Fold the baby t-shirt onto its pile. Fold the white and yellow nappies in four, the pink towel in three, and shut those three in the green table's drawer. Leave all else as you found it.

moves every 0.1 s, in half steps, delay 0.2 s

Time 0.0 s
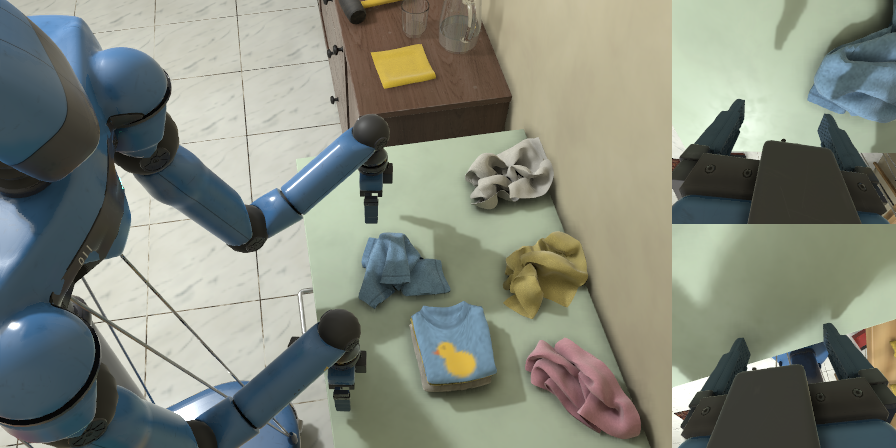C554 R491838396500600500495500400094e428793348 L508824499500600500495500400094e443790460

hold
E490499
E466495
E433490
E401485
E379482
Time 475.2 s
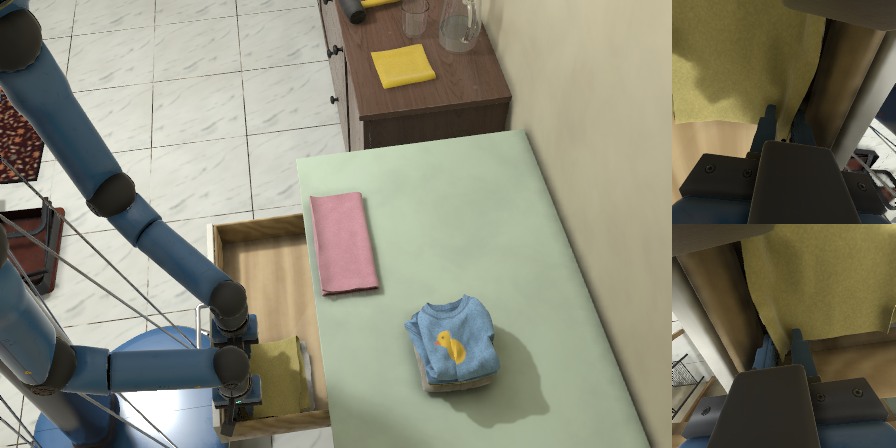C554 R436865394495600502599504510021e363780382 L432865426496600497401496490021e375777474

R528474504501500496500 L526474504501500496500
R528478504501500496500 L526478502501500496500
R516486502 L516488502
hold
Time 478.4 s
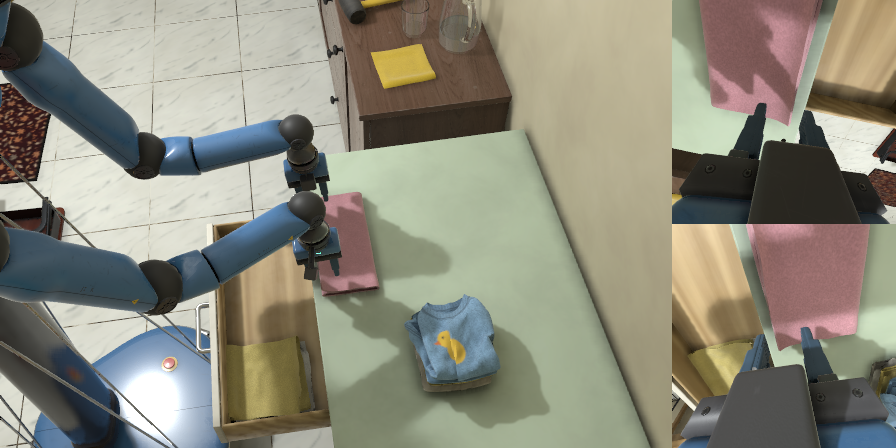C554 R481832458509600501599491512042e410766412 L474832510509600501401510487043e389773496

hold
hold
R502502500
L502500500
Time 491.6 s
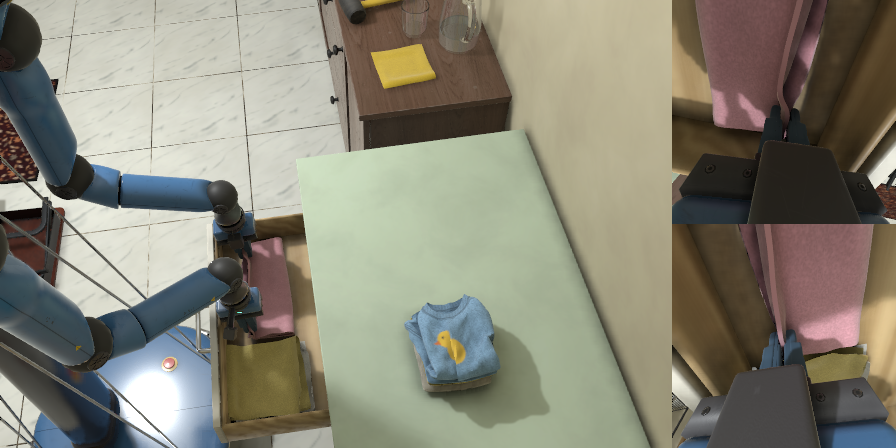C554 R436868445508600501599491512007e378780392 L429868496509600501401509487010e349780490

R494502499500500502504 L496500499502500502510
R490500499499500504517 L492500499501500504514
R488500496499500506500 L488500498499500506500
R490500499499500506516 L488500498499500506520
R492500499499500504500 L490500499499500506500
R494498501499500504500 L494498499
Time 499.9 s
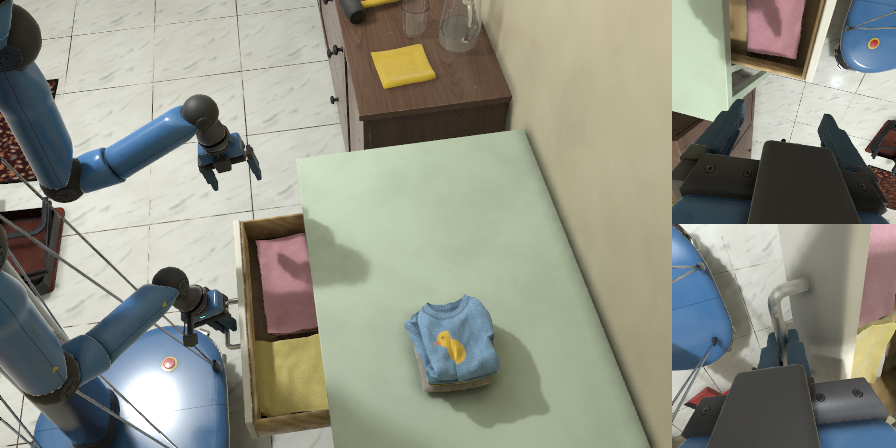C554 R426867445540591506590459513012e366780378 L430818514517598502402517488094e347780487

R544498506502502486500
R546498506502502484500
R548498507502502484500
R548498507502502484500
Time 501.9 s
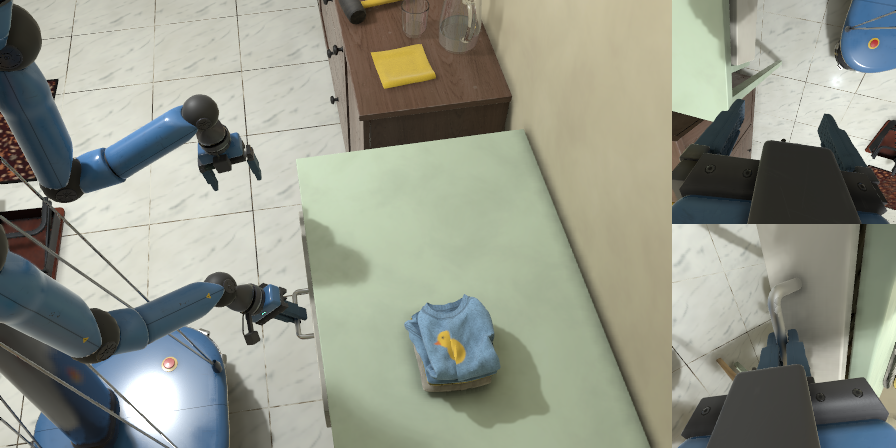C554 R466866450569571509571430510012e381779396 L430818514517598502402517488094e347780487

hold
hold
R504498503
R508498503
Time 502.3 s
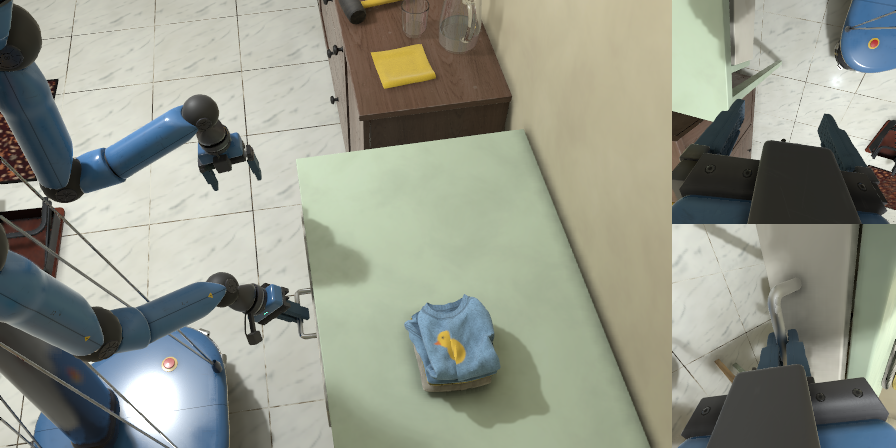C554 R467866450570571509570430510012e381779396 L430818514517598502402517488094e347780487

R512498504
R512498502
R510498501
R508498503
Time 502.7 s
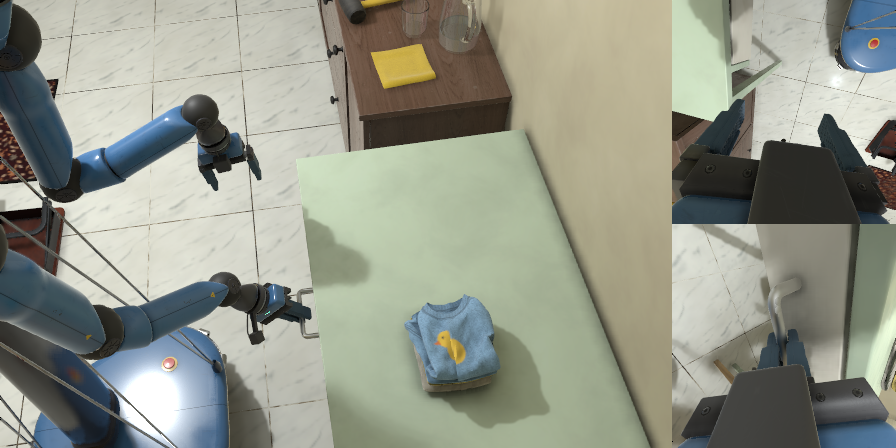C554 R469866450570571509570430510012e383778397 L430818514517598502402517488094e347780487

hold
hold
hold
R506498503500502498510
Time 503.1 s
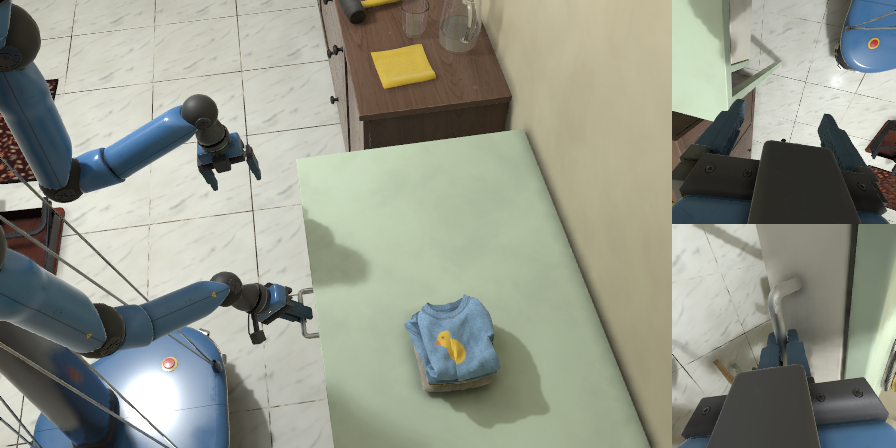C554 R469866450570571509571430510012e383778398 L430818514517598502402517488094e347780487

R506498503500502498518
R504498503
R502500500
R496502497
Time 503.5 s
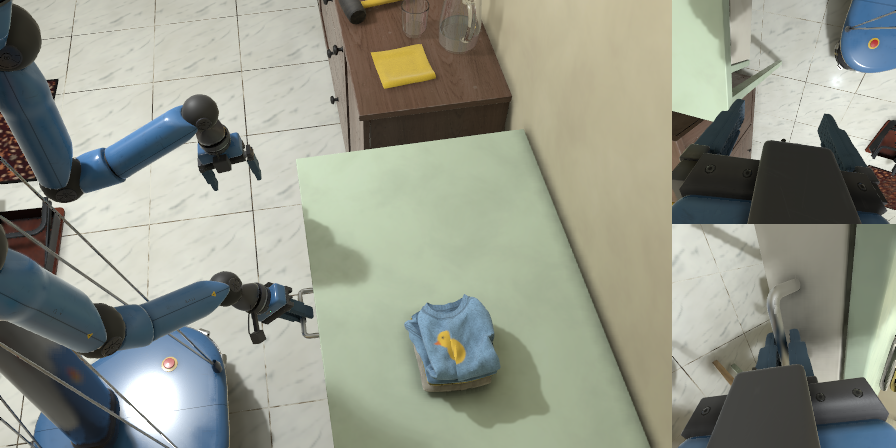C554 R470866451570571509570429509029e383778398 L430818514517598502402517488094e347780487

hold
hold
hold
hold
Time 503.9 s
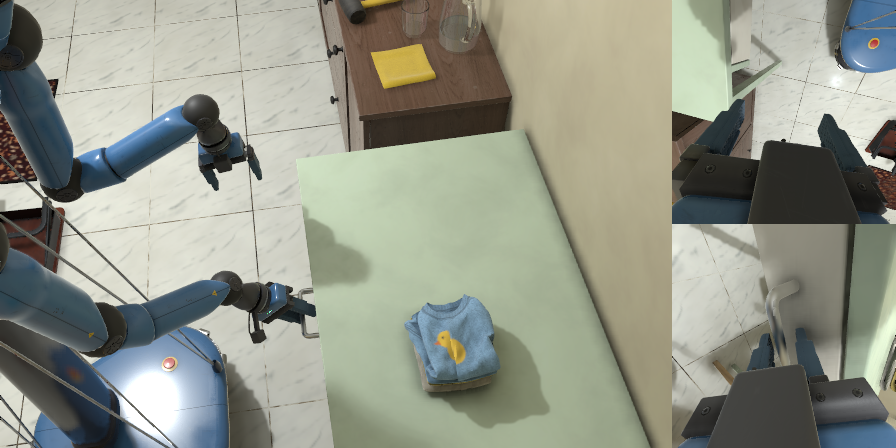C554 R470866451570571509570429509030e383778398 L431818514517599502402517488094e347780487

hold
R490490499
R480482497
R474476496
R472474496
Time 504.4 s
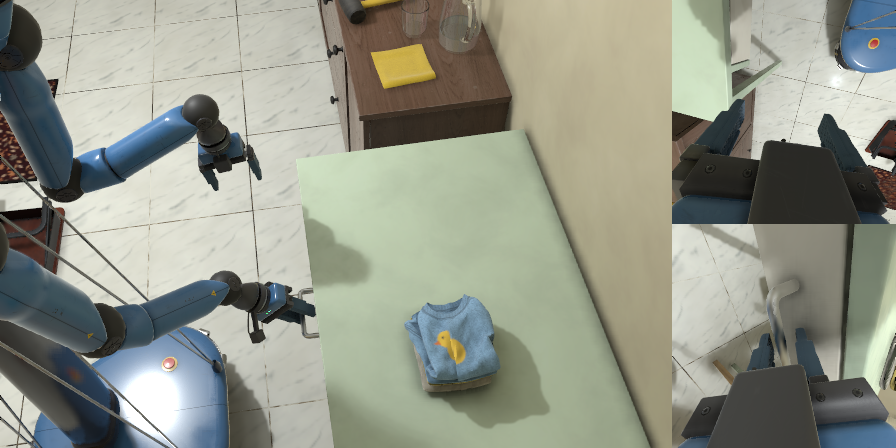C554 R468865450570571508570429509030e381779396 L431818514517599502402517488094e347780487

R472472496
R472472496
R470468496
R467464493500500502512
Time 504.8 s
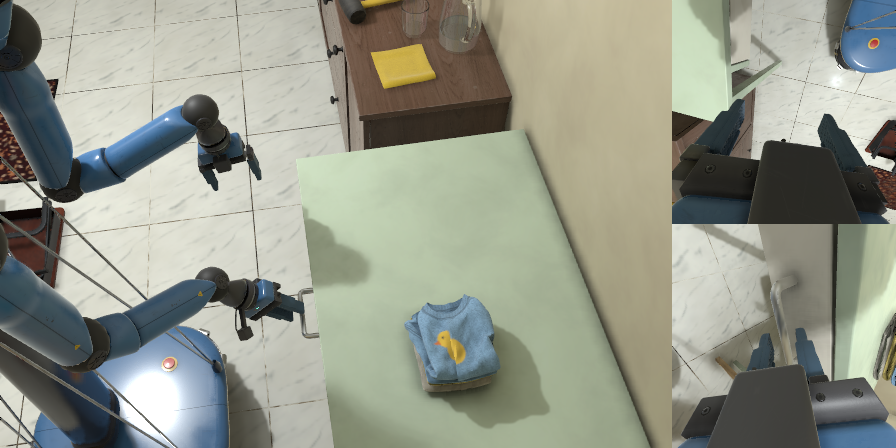C554 R462859449570571509570429509030e374780389 L430818514517598502402517488094e347780487

R458456484499500510500
R452448471499500518530
R453442461498500526500
R456440455496500530540
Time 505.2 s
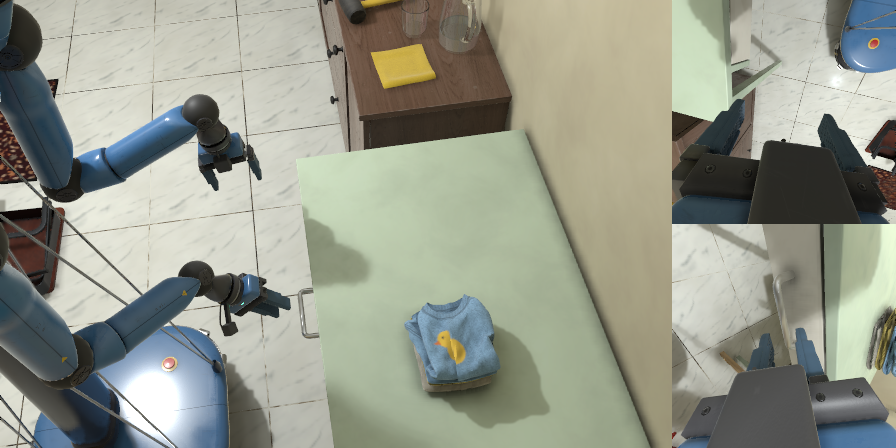C554 R455851447568573508572432509030e369781383 L431818514517599502402517488094e347780487

R466442455496500528527
R478446456496500526524
R484450455497500524500
R488452456495500522509
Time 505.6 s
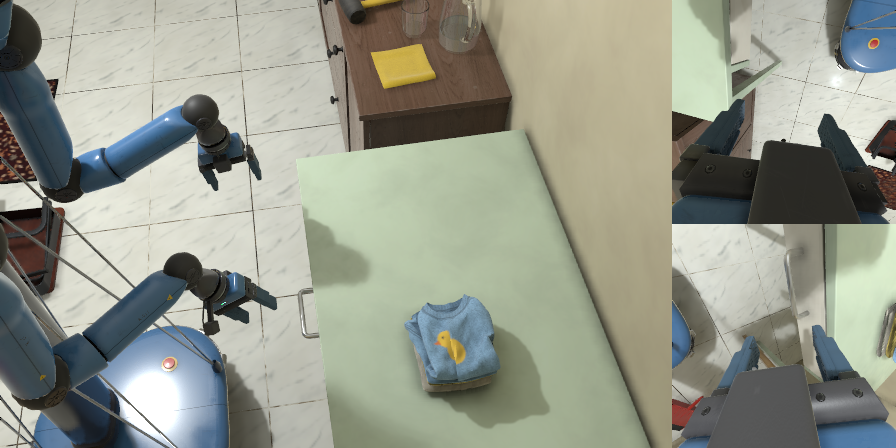C554 R445838438552585507585448511074e362780375 L430818514517598502402517488094e347780487

R491458460496502518500
R493466467498502514500
R497482481499500510500
R499494494
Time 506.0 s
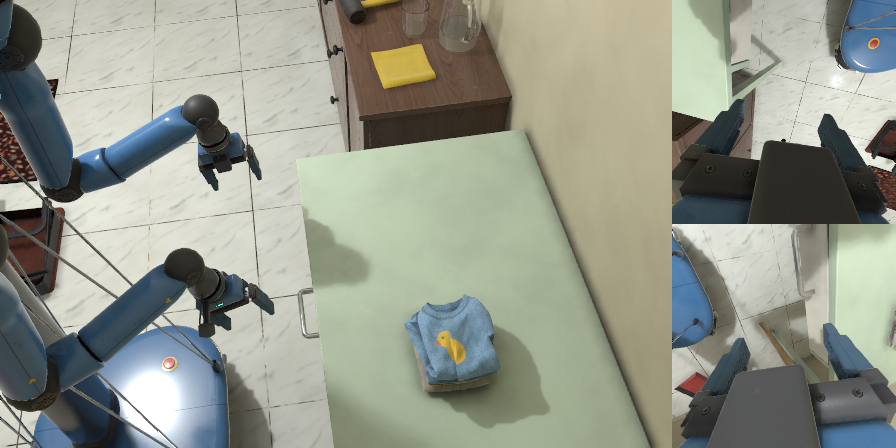C554 R442828429538593505592462512094e359780375 L430818514517598502402517488094e347780487

hold
hold
hold
hold
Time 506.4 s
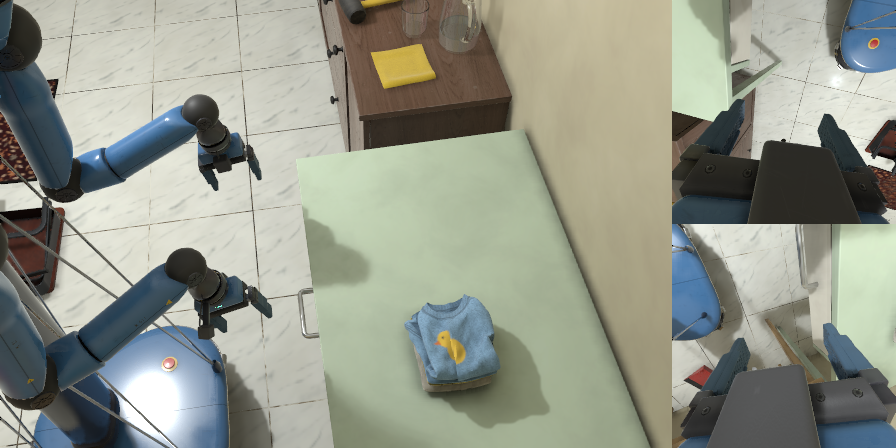C554 R441825427533594505593466512094e359780375 L430818514517598502402517488094e347780487

hold
hold
hold
hold
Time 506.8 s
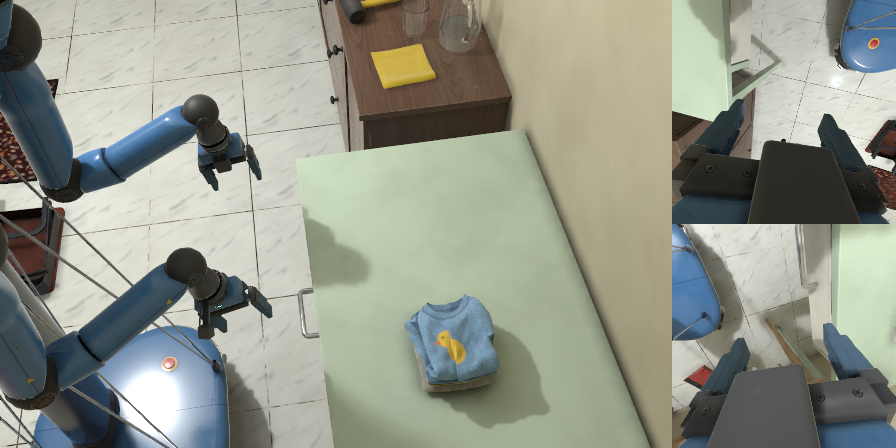C554 R441825427534594505593466512094e359780375 L430818514517598502402517488094e347780487

hold
hold
hold
hold
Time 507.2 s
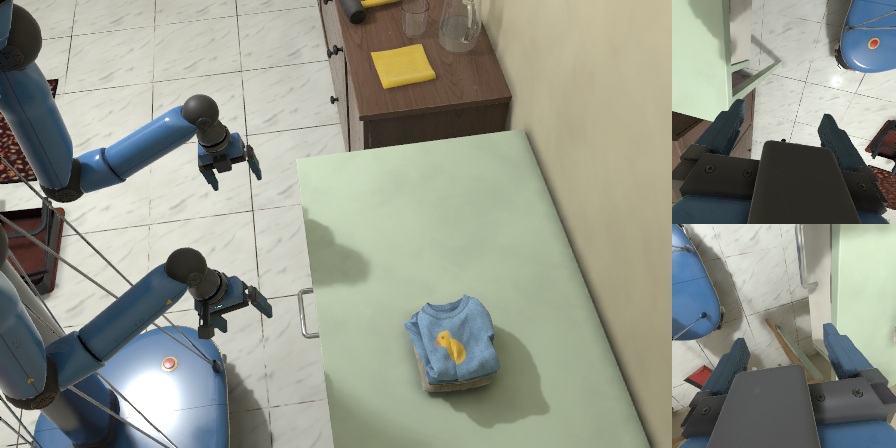C554 R441825427534594505593466512094e359780375 L430818514517598502402517488094e347780487

done
